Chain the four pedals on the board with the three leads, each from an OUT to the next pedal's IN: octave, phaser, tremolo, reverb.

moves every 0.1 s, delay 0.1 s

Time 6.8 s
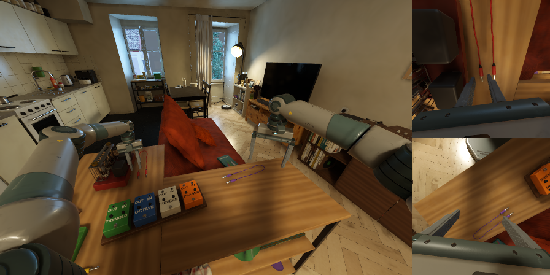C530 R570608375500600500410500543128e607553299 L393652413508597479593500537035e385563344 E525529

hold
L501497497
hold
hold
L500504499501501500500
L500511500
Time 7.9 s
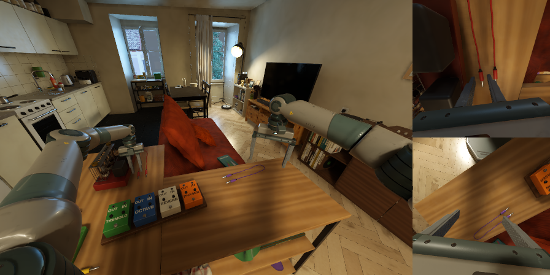C530 R570608375500600500410500543128e608553298 L393661413508597479594500535035e388568346 E525529

L500509498
L501504498
L501501498
hold
hold
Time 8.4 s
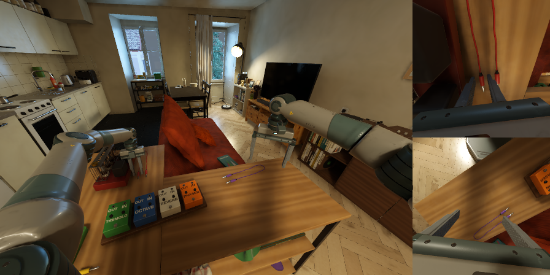C530 R570608375500600500410500543128e608553299 L392664413507597479594500534035e389569346 E525529

hold
L501499498
L501501498
L501502498
L500503498
L501498498
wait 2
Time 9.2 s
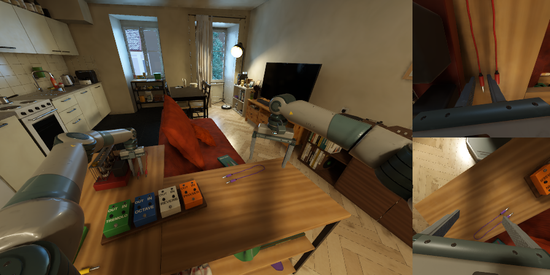C530 R570608375500600500410500544128e607553299 L392665414507598479594500534035e389570347 E525529

hold
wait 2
L500499498
L500500497500500500465
hold
hold
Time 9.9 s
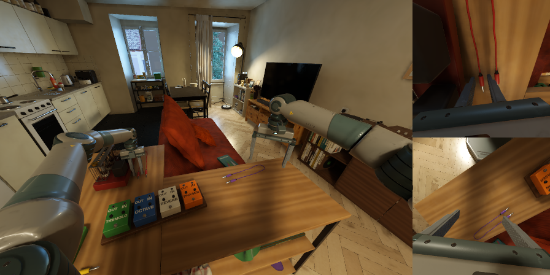C530 R570608375500600500410500543128e608553299 L393665413508598479594500534021e389570346 E525529

L500500497
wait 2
R501499498 L501493496
L502485494
R503498498 L504470491
R504497497 L506458488501500500500
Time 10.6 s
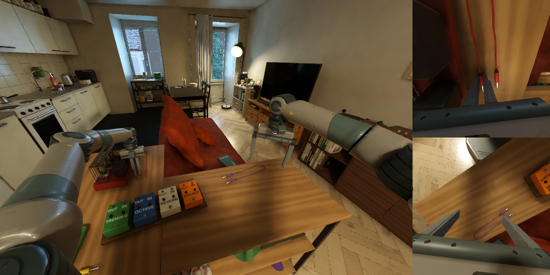C530 R570608374500600500410500543128e608552298 L393661412507597479594501534012e386567345 E525529

R505497497 L506453488504500501500
R505497497501500500500 L505455490507499503500
L502465497513498507500
L500476503519497510500e471487472
L499484508525497512500
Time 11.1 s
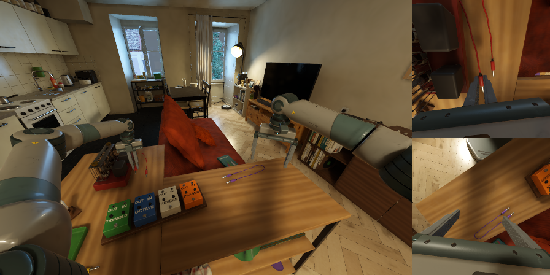C530 R572607374500600500410500543128e609552298 L394646410501600491593502536012e374560335 E525530

L498488511528497513500
L498488512529496514500
L498488512530496514500
L500484513530496514500
L502480513530497514500
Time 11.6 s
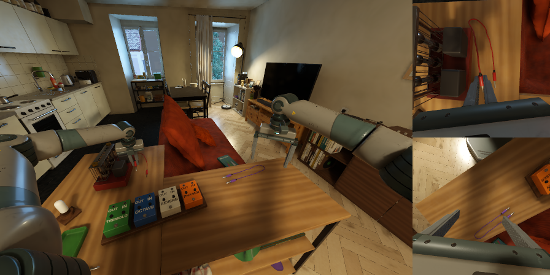C530 R572607374500600500410500543128e609552298 L393643414483595525591505542012e365560325 E525529

L505472514530497515500
L507466515530497515500
L510462515531496515500
L511459515531496515500
L511457514531496515500
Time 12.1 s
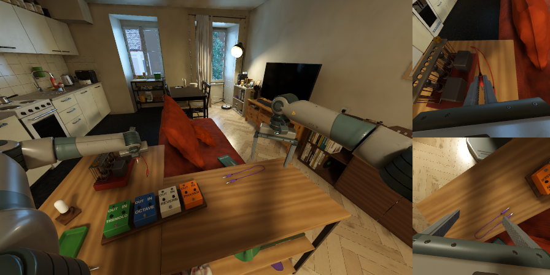C530 R572607374500600500410500543128e609552298 L395630421462569561587504549012e362562322 E525529

Re497501501 L511457513530497515500e515498519
L511457512530497515500
L511458511529497514500
L510465508524497512500
L508473505518498509500
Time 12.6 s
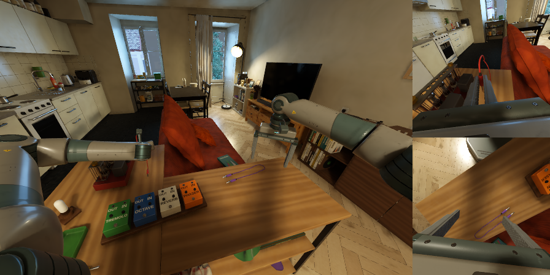C530 R572607374500600500410500543128e609552298 L399614426449533580584501554012e367561328 E525530

L505484502
hold
hold
L500497498501500500500
hold
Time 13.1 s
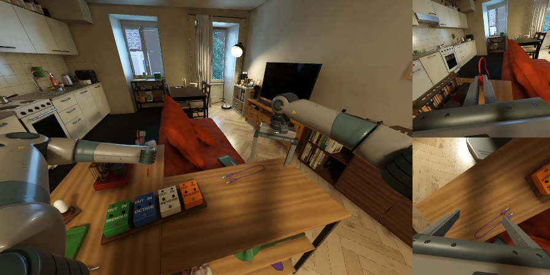C530 R572606374500600500410500543128e609552298 L400611427447523582584500555012e370561331 E525529

hold
hold
L501499499
hold
hold
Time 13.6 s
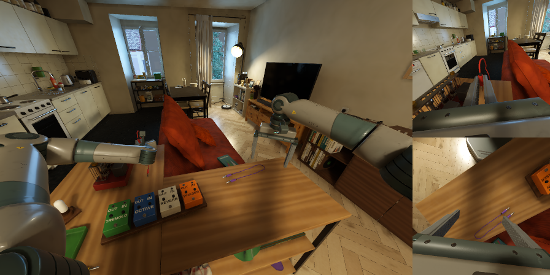C530 R572607374500600500410500543128e609552298 L400610427447523582584499555012e369561331 E525529

hold
hold
hold
hold
B497498500
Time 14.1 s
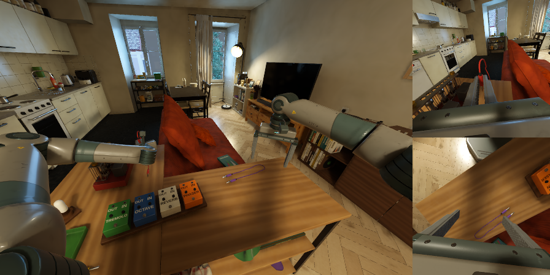C530 R572607374500600500410500543128e609552298 L400611427447523582584499555012e370561331 E525529

B491492500
B482484500
L501495495501500501500 B473476500
B465469500
B460464500
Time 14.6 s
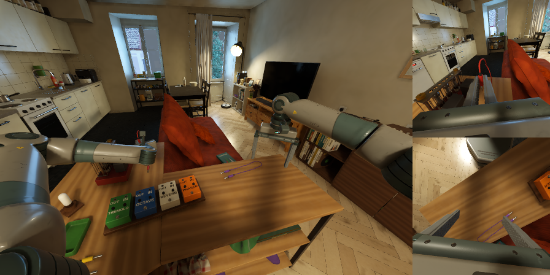C531 R572607373500600500410500544128e609552299 L401611426447523582584500555012e369561332 E525530

B455460500
L500499500 B452458500
B451457500
B451457500
B453458500
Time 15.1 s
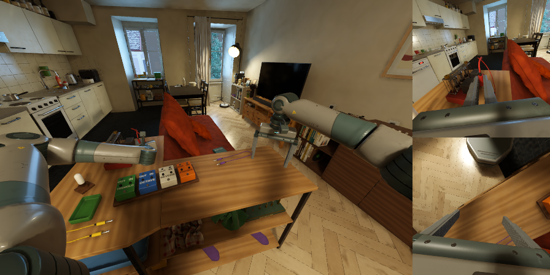C530 R572606374500600500410500543128e609552298 L400610427447522582584500555012e370561331 E525529

B456461500
B460465500
B466470500
B474476500
B482484500
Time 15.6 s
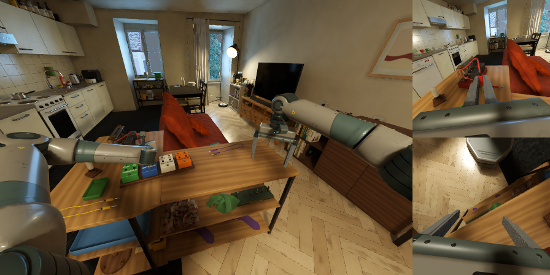C530 R571606375500600501410500543128e608552299 L400610428447522582584500555012e369561332 E525529

B490492500
hold
hold
hold
hold
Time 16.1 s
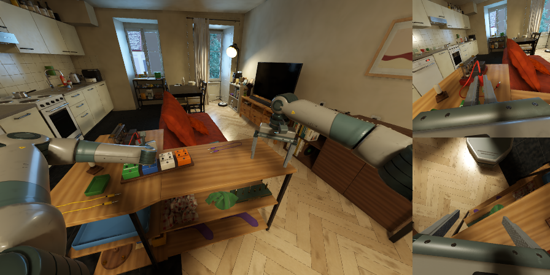C530 R571607375500600500410500543128e609552298 L400611427447523582584500555012e370561331 E525529

hold
hold
hold
hold
L501501501
